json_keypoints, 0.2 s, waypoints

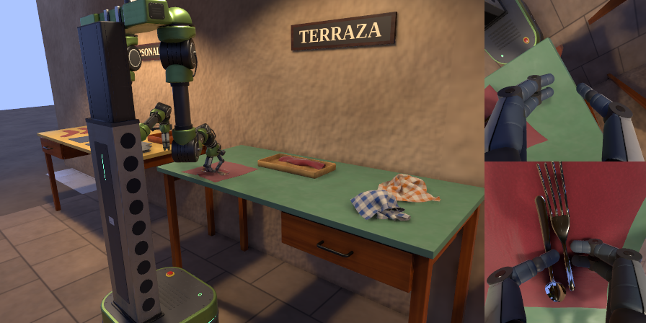R 407 4 811, 0 0 -100, -99 -11 0, 15, tips 0 -16 129, 12 16 131, -12 16 131. L 361 385 903, 0 0 -100, 54 84 0, 33, tips 0 26 146, 12 -25 147, -12 -25 146. Base. Camera -742 -1417 1355, 67 70 -26, 72 -70 -4
{"right": {"points": [407.0, 4.5, 930.8, 424.5, 6.1, 810.8, 389.8, 2.4, 810.8], "thumb": [0.0, -16.5, 128.8], "index": [11.5, 15.5, 130.6], "middle": [-11.5, 15.6, 130.8]}, "left": {"points": [361.5, 384.7, 1022.5, 375.4, 407.2, 902.5, 346.5, 362.2, 902.6], "thumb": [0.0, 25.8, 145.6], "index": [11.5, -24.6, 146.7], "middle": [-11.5, -24.9, 146.5]}, "base": [0.0, 0.0, 0.000]}

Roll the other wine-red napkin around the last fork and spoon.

{"right": {"points": [406.8, 5.4, 931.5, 425.1, 6.9, 811.5, 388.6, 3.0, 811.5], "thumb": [0.0, -17.4, 129.8], "index": [11.5, 16.7, 130.6], "middle": [-11.5, 15.5, 130.8]}, "left": {"points": [361.5, 384.6, 1022.6, 375.3, 407.0, 902.5, 346.5, 362.1, 902.6], "thumb": [0.0, 26.3, 145.6], "index": [11.5, -24.4, 146.7], "middle": [-11.5, -24.8, 147.0]}, "base": [0.0, 0.1, 0.000]}
